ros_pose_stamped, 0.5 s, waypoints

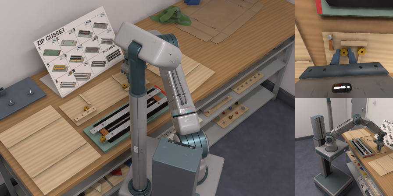R 509 408 24, 1 0 -100, -92 38 -1, 25. Base. Camera -816 -141 1379, 65 23 -72, 34 -94 0
pose: {position: {x: 0.5094, y: 0.4078, z: 0.0236}, orientation: {x: -0.557, y: 0.831, z: -0.004, w: 0.004}}
gripper: {position: 0.0246}
base: {forward: 0.0000, left: 0.0000, turn_left: 0.000}

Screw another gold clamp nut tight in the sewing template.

pose: {position: {x: 0.5070, y: 0.3975, z: 0.0706}, orientation: {x: -0.634, y: 0.773, z: -0.004, w: 0.004}}
gripper: {position: 0.0167}
base: {forward: 0.0000, left: 0.0001, turn_left: 0.000}
